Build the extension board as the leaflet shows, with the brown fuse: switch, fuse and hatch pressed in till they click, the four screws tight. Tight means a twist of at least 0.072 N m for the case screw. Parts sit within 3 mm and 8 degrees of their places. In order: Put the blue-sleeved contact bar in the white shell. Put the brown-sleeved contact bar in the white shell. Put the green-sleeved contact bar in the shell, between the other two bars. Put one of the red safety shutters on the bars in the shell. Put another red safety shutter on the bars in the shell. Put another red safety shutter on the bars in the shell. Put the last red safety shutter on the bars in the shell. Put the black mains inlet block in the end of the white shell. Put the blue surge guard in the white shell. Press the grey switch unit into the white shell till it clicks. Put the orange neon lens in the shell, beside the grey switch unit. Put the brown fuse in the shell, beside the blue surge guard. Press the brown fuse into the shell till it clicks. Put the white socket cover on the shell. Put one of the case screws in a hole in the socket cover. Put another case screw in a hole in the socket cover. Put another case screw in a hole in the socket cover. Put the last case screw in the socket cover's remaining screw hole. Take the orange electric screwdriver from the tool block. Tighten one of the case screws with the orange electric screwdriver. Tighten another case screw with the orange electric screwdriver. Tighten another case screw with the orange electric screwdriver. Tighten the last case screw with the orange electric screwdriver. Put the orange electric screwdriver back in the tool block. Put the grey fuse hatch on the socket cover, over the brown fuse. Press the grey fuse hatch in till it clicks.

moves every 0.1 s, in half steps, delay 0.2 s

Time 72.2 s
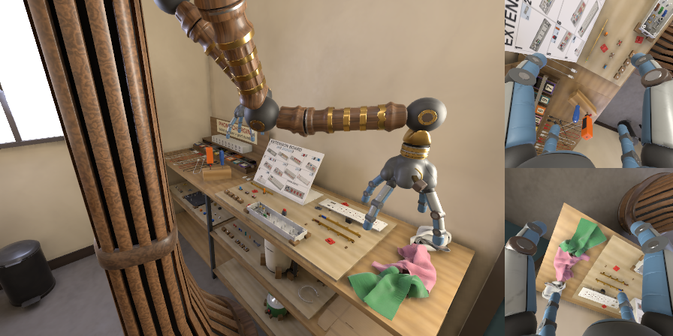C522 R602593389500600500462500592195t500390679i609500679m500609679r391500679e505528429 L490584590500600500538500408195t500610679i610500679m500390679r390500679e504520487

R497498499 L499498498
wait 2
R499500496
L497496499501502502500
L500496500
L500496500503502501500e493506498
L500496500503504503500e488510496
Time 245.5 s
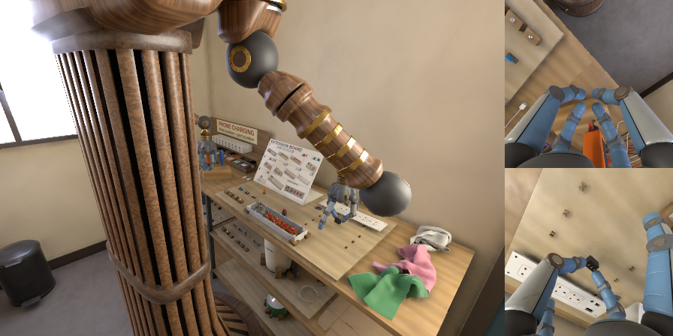C522 R599652475504600503444500583021t500480679i627500671m500521679r374500671e577566371 L429637591500600500424500435023t500522679i521500679m500479679r478500679e338526561

R466474512500512500500
R436474523501526502500
R412480532501538502500
R399486537501544504500
R399488537501546504500
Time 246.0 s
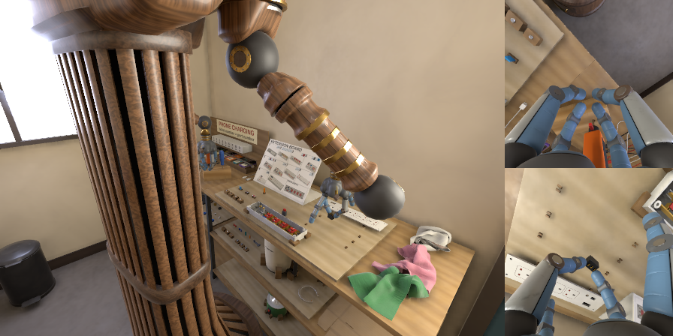C522 R589648479504600503457499590021t500480679i627500672m500521679r374500671e575569372 L430637591500600500424500435023t500522679i521500679m500479679r478500679e338526561

R399490537501548504500
R397492538499548504500
R397494538499546503500
R398494535501546502500
R398494535501546504500
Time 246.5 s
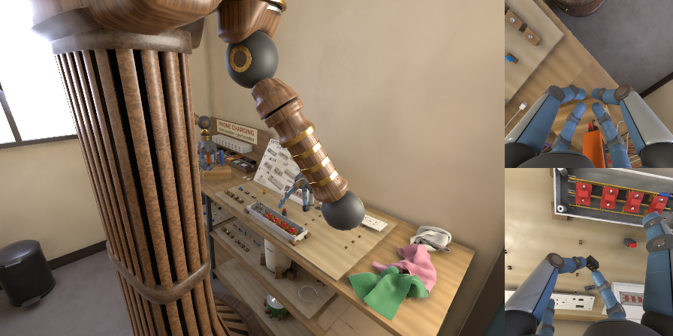C522 R564645488502600503496497600021t500480679i627500672m500521679r374500671e559585382 L429637591500600500424500435023t500522679i521500679m500479679r478500679e338526561

R399496537501546504500
R399498537499546503500
R398498535499548503500
R398500535501548502500
R398504535501546502500
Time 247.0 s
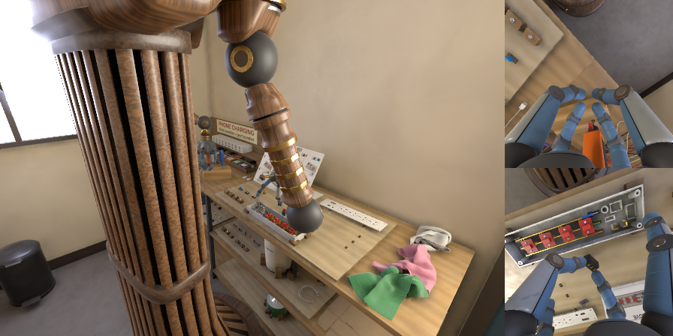C522 R533644500500600502544498590021t500480679i627500672m500521679r374500671e538597395 L429637591500600500424500435023t500522679i521500679m500479679r478500679e338526561

R402512534501544502500
R412520532501538502500
R439528520501524502500
R469530509503510501500
R490520502
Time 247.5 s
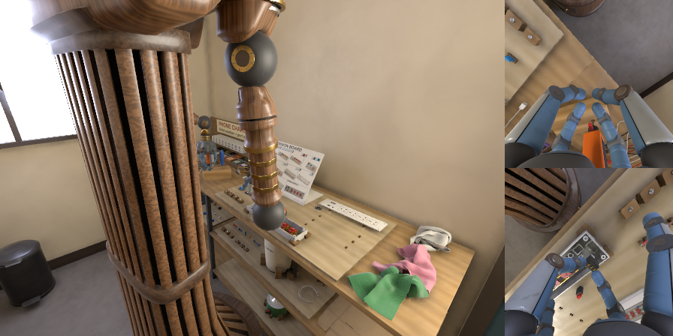C522 R507647510499600502576500565021t500480679i627500672m500521679r374500671e512604407 L429637591500600500424500435023t500522679i521500679m500479679r478500679e338526561

R497508499
R499500496500500500500
R499498496500500500500
hold
hold
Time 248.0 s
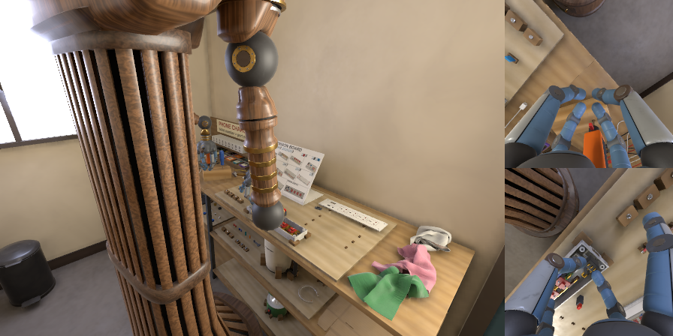C522 R504651510499600502578499562021t500480679i627500672m500521679r374500671e511604407 L430637591500600500424500435023t500522679i521500679m500479679r478500679e338526561

hold
hold
R502500495
hold
hold
hold
